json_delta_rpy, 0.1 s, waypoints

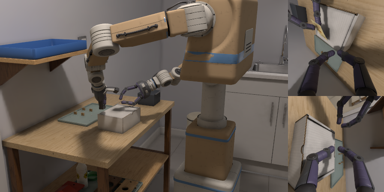R 458 -8 140, 72 54 -43, 53 -2 85, 6, tips 0 -11 145, 0 12 146. L 501 96 139, 25 -59 -77, -29 71 -64, 5, tips 0 11 146, 0 -10 146. Base. Camera -294 1259 574, 43 -86 -27, -89 -45 0

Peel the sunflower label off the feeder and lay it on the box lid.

{"right": {"position": {"x": 1.7, "y": 0.1, "z": 0.1}, "thumb": {"thumb_x": 0.0, "thumb_y": 0.3, "thumb_z": 0.0}, "index": {"index_x": 0.0, "index_y": 0.9, "index_z": 0.1}}, "left": {"position": {"x": -0.1, "y": -0.4, "z": -0.1}, "rotation": {"roll": 0.0, "pitch": 0.0, "yaw": 0.5}, "thumb": {"thumb_x": 0.0, "thumb_y": 0.2, "thumb_z": 0.5}, "index": {"index_x": 0.0, "index_y": 0.6, "index_z": 0.0}}, "base": {"forward": 0.2, "left": 0.3, "turn_left": 0.0}}
